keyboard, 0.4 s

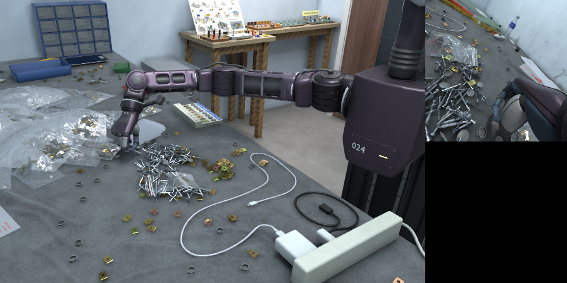R -229 486 886, 9 100 -3, -37 0 -93, 0, tips 15 34 90, 16 45 91, 6 38 54, -8 35 48, -18 35 43. Base. Camera 512, 0 45 89, 100 -1 0

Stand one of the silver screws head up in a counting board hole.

> a1 r4 w1
